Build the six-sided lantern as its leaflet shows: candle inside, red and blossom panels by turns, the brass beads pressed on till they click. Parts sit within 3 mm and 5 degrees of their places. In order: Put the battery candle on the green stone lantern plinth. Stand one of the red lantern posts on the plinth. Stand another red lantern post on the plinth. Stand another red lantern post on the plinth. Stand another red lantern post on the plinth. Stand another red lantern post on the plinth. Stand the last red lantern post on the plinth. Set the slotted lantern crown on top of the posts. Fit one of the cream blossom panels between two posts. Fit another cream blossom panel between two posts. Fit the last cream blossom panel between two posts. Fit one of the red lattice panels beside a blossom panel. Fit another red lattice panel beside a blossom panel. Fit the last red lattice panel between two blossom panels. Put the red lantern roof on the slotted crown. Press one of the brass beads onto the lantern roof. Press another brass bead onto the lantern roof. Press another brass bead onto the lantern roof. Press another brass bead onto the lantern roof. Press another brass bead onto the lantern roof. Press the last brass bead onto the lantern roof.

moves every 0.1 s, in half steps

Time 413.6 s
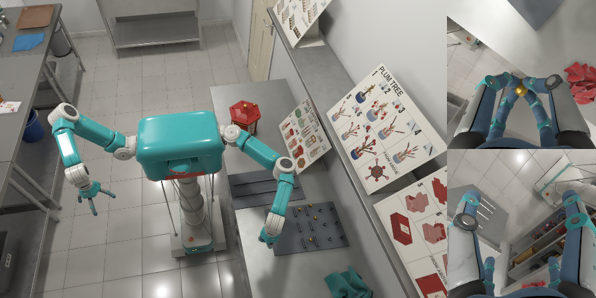C554 R357795396500600501599500515126t500427623i572500623m500572623r428500623e326732460 L549833361500600500600500509009t500511621i512500620m500488621r489500620e568789430

Lt500467468i458500448 B463500501
B459500502
B455500502
B450500502
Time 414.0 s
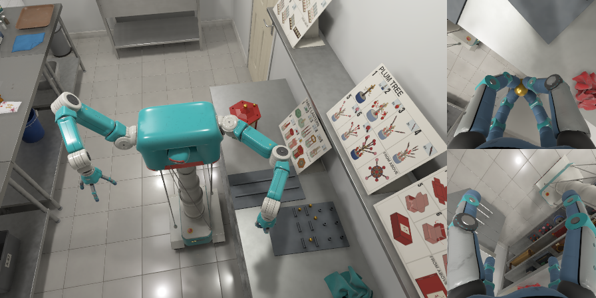C554 R354795413500600501599500515126t500427623i572500623m500572623r428500623e324732478 L547833378500600500600500509009t500511621i512500620m500488621r489500620e566789448

B445500502
B443500502
B440500502
B436500503
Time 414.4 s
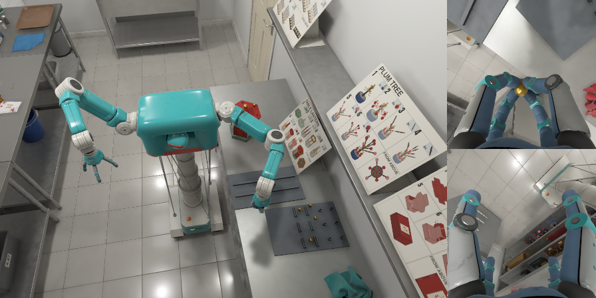C554 R351795438500600501599500516126t500427623i572500623m500572623r428500623e320732503 L543833404500600500600500509009t500511621i512500620m500488621r489500620e562789473

B433500503
B432500502
B430500502
B428500502
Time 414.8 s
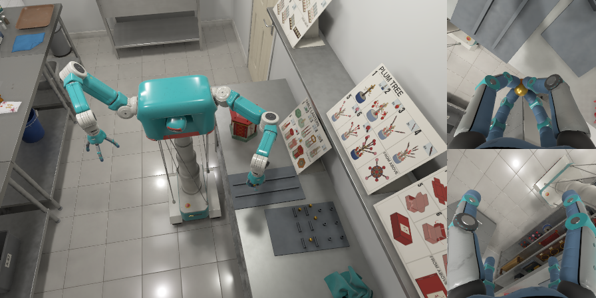C554 R346795468500600501599500516126t500427623i572500623m500572623r428500623e315732532 L539833435500600500600500510009t500511621i512500620m500488621r489500620e557789504

B428500502
B428500502
B427500503
B427500503
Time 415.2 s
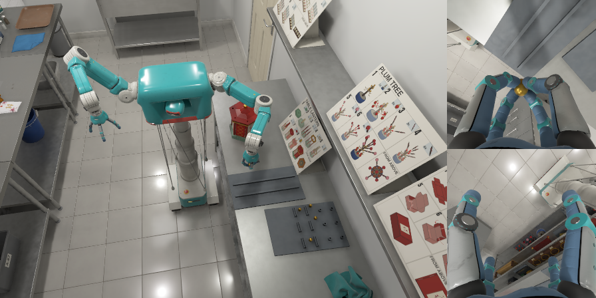C554 R341795499500600501599500517126t500427623i572500623m500572623r428500623e310732563 L534833467500600500599500510009t500511621i512500620m500488621r489500620e552789536

B429500503
B429500503
B432500502
B433500503
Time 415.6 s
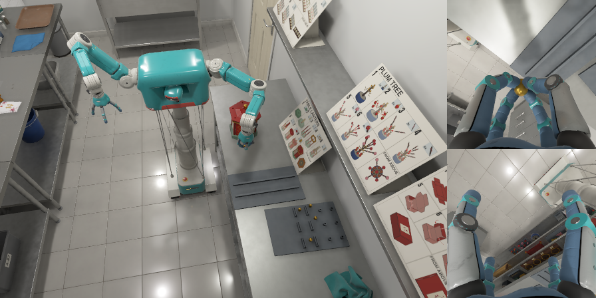C554 R337795526500600501599500517126t500427623i572500623m500572623r428500623e305732594 L530833494500600500599500510009t500511621i512500620m500488621r489500620e547789567

B435500503
B439500503
B442500503
B446500503
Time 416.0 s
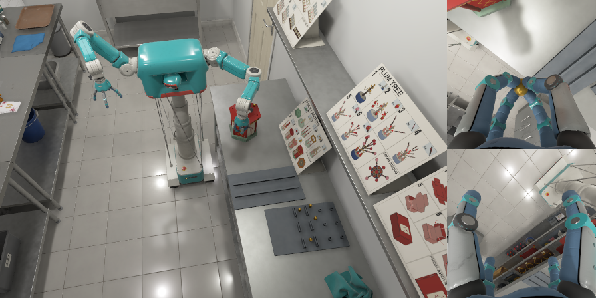C554 R332795557500600501599500517126t500427623i572500623m500572623r428500623e300732621 L525833526500600500599500511009t500511621i512500620m500488621r489500620e542789595

B450500503
B453500503
Lt500467469i458499447r542499449 B457499503
B462499503
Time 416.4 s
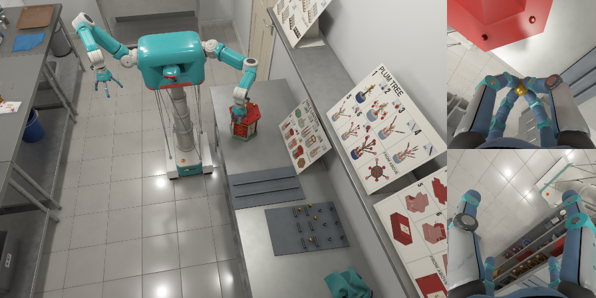C554 R328795577500600501598500518126t500427623i572500623m500572623r428500623e296732641 L522833547500600500599500511009t500511621i512500620m500488621r489500620e539789616

B467500501
B473500501
B478500501
B483500501
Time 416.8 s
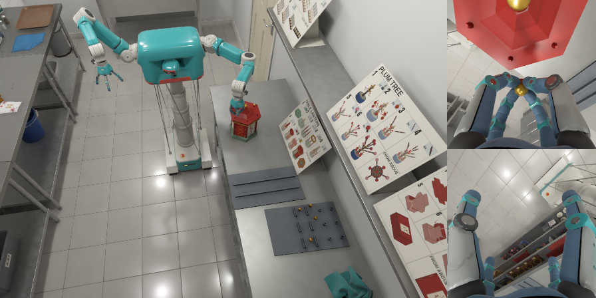C554 R326795589500600500598500518126t500427623i572500623m500572623r428500623e294732653 L520833559500600500599500511009t500511621i512500620m500488621r489500620e537789629

B488500501
B494500501
hold
hold
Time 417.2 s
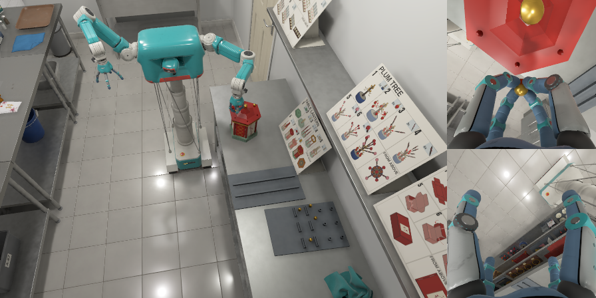C554 R326795593500600501598500518126t500427623i572500623m500572623r428500623e293732656 L519833563500600500599500512009t500511621i512500620m500488621r489500620e536789632

hold
hold
hold
hold
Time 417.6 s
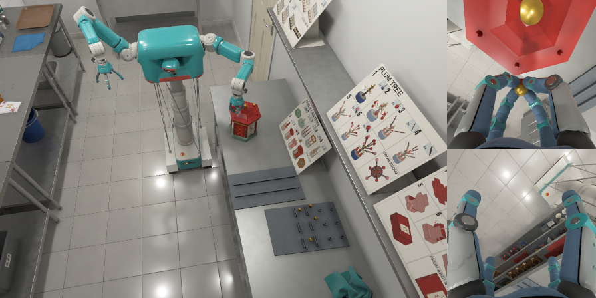C554 R326795592500600501598500518126t500427623i572500623m500572623r428500623e293732656 L519833563500600500599500512009t500511621i512500620m500488621r489500620e536789632

hold
hold
hold
hold
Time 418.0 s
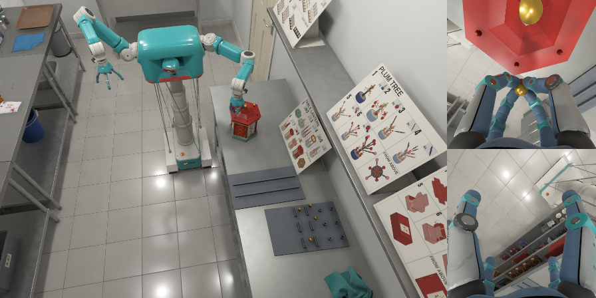C554 R326795592500600501598500518126t500427623i572500623m500572623r428500623e293732656 L519833563500600500599500512009t500511621i512500620m500488621r489500620e536789632

L496524508
L493550513
L495552514i458499446r542499449
L497540510
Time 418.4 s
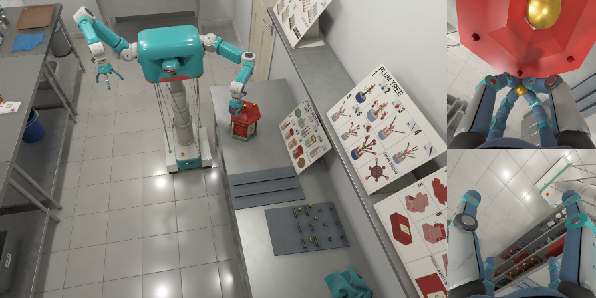C554 R326795592500600501598500518126t500427623i572500623m500572623r428500623e293732656 L518842565500600500599500512009t500511621i512500620m500488621r489500620e538793634

L498522504
hold
hold
L500498503
Li459499446r542499449
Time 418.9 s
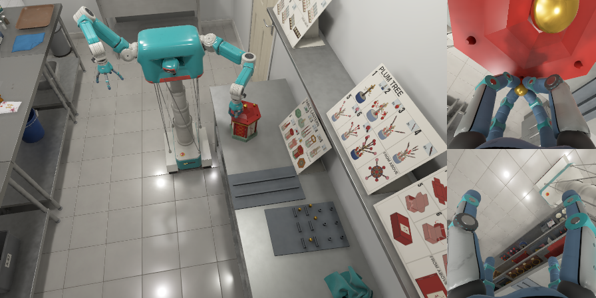C554 R326795592500600501598500518126t500427623i572500623m500572623r428500623e293732656 L518845565500600500599500512009t500511621i512500620m500488621r489500620e538795634

Li459499446r542499449
L500502500i459499446r542499449
L500508500i459499446r542499449
L498512501i459499446r542499449
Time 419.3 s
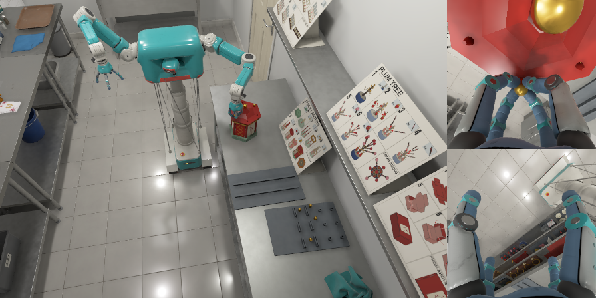C554 R326795592500600501598500518126t500427623i572500623m500572623r428500623e293732656 L518847565500600500599500512009t500511621i512500620m500488621r489500620e538795634

L498510501i459499446r542499449
L498510501i459499446r542499449
L501510502i459499446r542499449
L501512502i459499446r542499449
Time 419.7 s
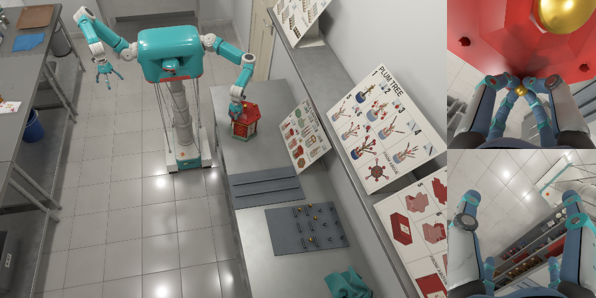C554 R326795592500600501598500518126t500427623i572500623m500572623r428500623e293732656 L518849565500600500599500512009t500511621i511500620m500488621r489500620e538796634

L500518503i459499446r542499449
L500522503i459499447r542499449
L501526502t500468470i459499448r542499450
L501528502t500467467i459500450r542500449
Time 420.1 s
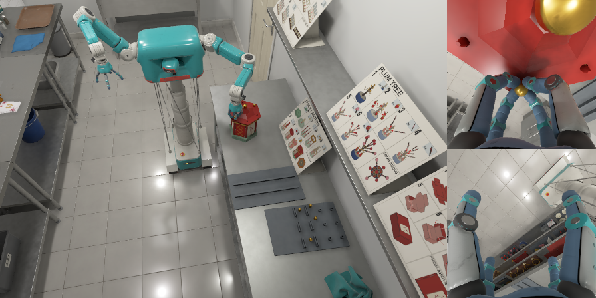C554 R325795593500600500598500518126t500427623i572500623m500572623r428500623e293732656 L518849565500600499599500512009t500511620i511500620m500488620r489500620e538797634

L502528503
L502530503
hold
hold
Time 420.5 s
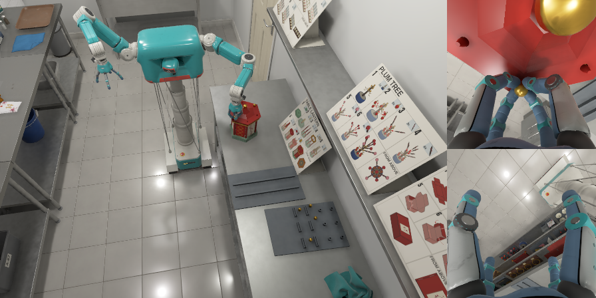C554 R325795593500600500598500518126t500427623i572500623m500572623r428500623e293732656 L518849565500600499599500512009t500511620i511500620m500488620r489500620e538797634

L502516503503498500500t500480486i472500479m500529478r528500478
L502504503t500500501i499500500m500501500r501500500
L501502502503496500500t500501500i501500500m500499500r499500500
L501502502t500502500i502500500m500498500r498500500
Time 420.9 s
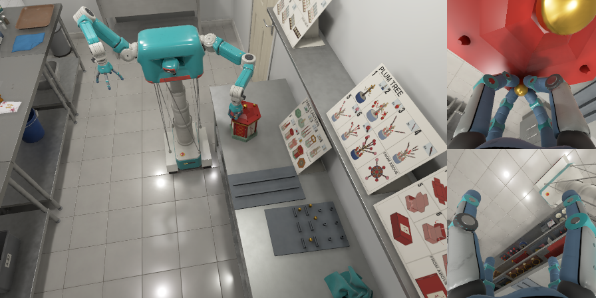C554 R326795592500600501598500518126t500427623i572500623m500572623r428500623e293732656 L518849565500600500599500514014t500513621i514500621m500486622r486500621e538797634

L500500503500498500500t500503499i502500499m500498499r498500499
L500494503500498500500i502500500m500498500r498500500
L501470502500500500500t500503500i502500500m500498500r498500500
L505442504500506500500t500501500
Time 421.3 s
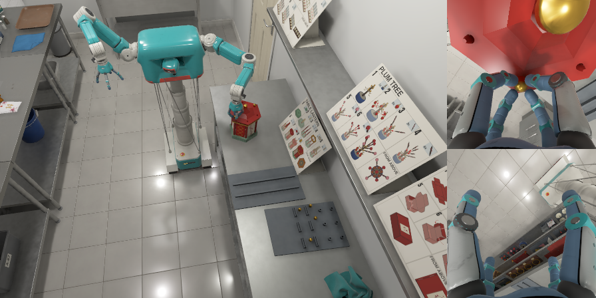C554 R326795592500600501598500518126t500427623i572500623m500572623r428500623e293732656 L518847565500600500599500514018t500516621i516500621m500484621r484500621e538796634

L521424517500510500500m500498500r498500500
L537420532500512500500t500503501i503500501m500497501r496500501
L552424541500512500500t500504502i504500502m500496502r496500502
L560432545500514500500t500505502i505500502m500496502r496500502
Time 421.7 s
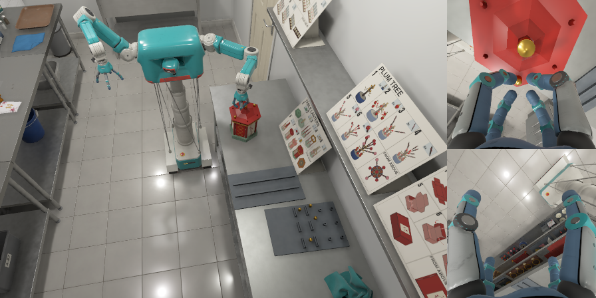C554 R326795592500600501598500518126t500427623i572500623m500572623r428500623e293732656 L527829572500600500600500505025t500519622i519500622m500481622r481500622e542788640

L566448550502514499500m500497501r497500501
L573466555502514499500
L579486560500514500500
L582500561500512500500m500499500r499500500
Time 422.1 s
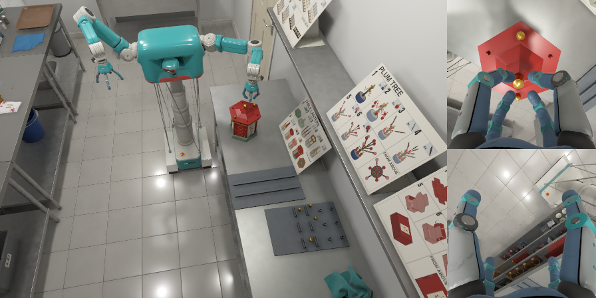C554 R326795592500600501598500518126t500427623i572500623m500572623r428500623e293732656 L544823584500600500600500494029t500521623i521500623m500479623r479500623e548783653

L582508561502512499500t500501500i501500500
L578508559500512500500
L579508558500512500500
L582510561502514499500
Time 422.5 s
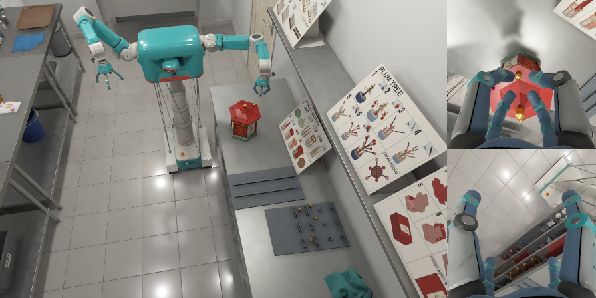C554 R326795592500600501598500518126t500427623i572500623m500572623r428500623e293732656 L562825597500600501599500484031t500522623i522500623m500478623r478500623e553781667

L582510561502514499500
L581508559500512500500
L581510559500512500500
L579510560500512500500
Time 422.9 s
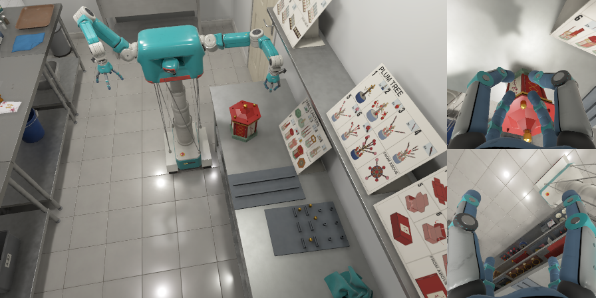C554 R326795592500600501598500518126t500427623i572500623m500572623r428500623e293732656 L577827609500600501597500476031t500522623i522500623m500478623r478500623e554779677

L575508556500512500500
L569506550502512499500
L553506540502510499500
L539504531500506500500
